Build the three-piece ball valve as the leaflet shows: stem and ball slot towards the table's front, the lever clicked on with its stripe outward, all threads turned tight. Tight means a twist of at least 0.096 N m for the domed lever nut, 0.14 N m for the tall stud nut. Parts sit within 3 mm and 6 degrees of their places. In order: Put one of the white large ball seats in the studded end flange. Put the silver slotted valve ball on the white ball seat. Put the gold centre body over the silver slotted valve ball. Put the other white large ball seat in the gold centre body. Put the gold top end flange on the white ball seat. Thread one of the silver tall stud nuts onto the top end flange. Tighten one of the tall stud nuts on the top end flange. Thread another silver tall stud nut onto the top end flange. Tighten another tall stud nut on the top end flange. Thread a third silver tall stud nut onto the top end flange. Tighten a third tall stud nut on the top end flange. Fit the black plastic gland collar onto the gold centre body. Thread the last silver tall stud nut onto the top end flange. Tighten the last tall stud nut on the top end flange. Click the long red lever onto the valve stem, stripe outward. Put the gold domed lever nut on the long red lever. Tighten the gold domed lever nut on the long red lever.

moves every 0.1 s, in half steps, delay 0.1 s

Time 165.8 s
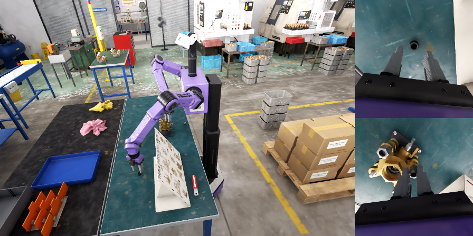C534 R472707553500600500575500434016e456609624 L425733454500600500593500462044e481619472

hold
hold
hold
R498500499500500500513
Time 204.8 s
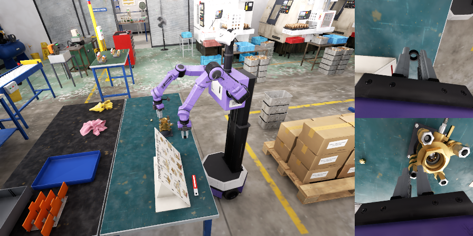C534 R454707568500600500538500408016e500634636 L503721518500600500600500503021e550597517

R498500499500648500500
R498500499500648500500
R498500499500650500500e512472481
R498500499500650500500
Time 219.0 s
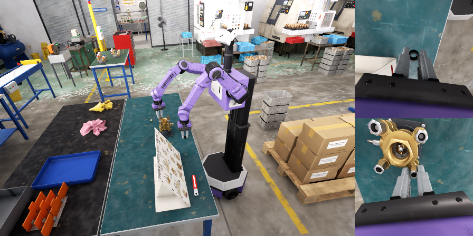C534 R454708568500600500410500457018e504625630 L503721518500600500600500503021e550597517

R498500499500500500511
hold
hold
hold
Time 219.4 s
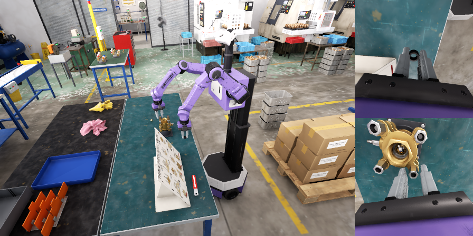C534 R454708568500600500410500457029e504625630 L503721518500600500600500503021e550597517

hold
Le497498518
Le494496538
Le490496556
Le490498563
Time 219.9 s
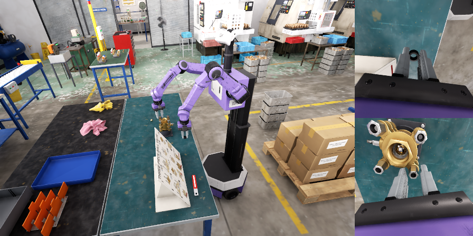C534 R454708568500600500410500457029e504626630 L503721518500600500600500503021e549596521

Le489500564
R502498501 L499500502500500503500e492502560
R500490500 L496500509501500511500e500496540
R500480500 L490502520503500522500e510490510
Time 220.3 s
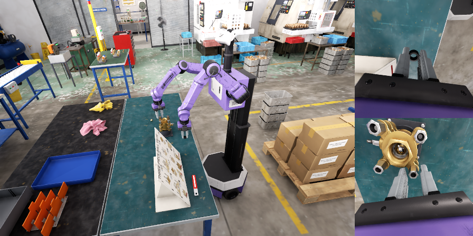C534 R454707568500600500410500457029e504625630 L503721518500600500600500503021e548596531

R500462500 L480504535506498542500
R500448503499498502500 L473506552508498562500
R496452509499486502500 L467506566509498577500
R490468520500472500500 L467504573507498583500
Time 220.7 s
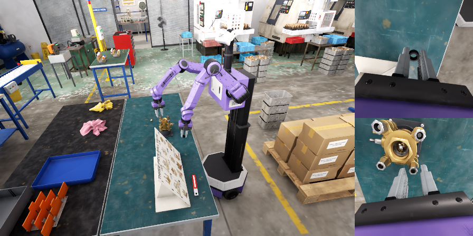C534 R454702568500600500410500457029e505622631 L500722524476597503597523504021e551594524

R480498533500450500500 L468502581503496585500e476550416
R470524545501432498500 L470498585499494587500e446570469
R464542553500420500500 L471496594496492588500e418588538
R465546556500418500500 L478494594496492585500e407600585
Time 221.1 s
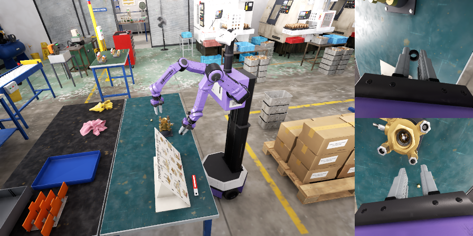C534 R451701573500600500425500433029e502624636 L495723536435576502576564506021e545603516

R476534542500440500500 L488496574497494563500e427592552
R487520523 L498496546e460576487
Le488560423
L502500501e504554392
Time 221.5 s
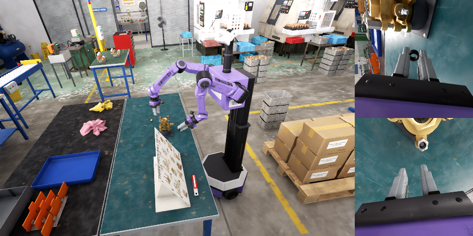C534 R447706580500600499450500413029e501628640 L492723547415552498552585506021e536616518

Le515558385
Le522562389
R499500504500500500500 Le529568393
R499500504500498500511 L500500503500500503500e530572405
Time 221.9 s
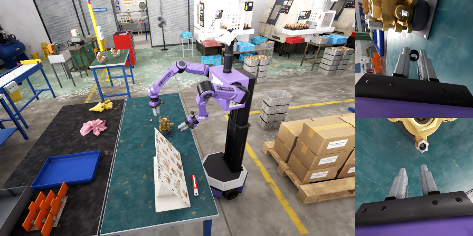C534 R447707579500600500450500413029e501628640 L492723547414551498551586507021e539625501

R492512514500478500500 L494498521496498522500e493580472
R481528531500450500500 L488496549491496548500e446584567
R471544548500428500500 L482494577487494570500e415586654
R464552560500416500500 L480490595486492580500
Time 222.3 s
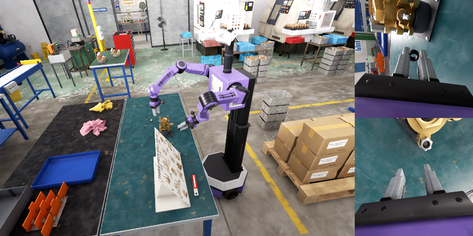C534 R445709582500600500464500407040e499631642 L491722550408538496538592504021e534638504

R461554564500412500500 L476490587490492568500
R464552560500410500500e487554533 L473492562495494549500
R466550554500410500500 L477494530499498527500
R466550554500412500500 L486496512500500513500
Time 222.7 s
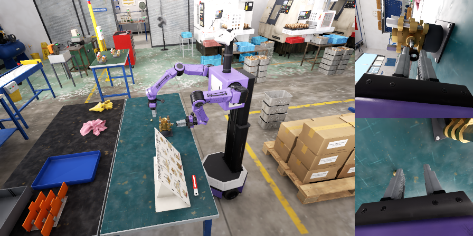C534 R439717592500600500512499401040e497639648 L487721563400504491504600500021e527647528

R465552556500412500500
R462554559500412500500
R464554560500412500500 L499500502
R465552559499414502500
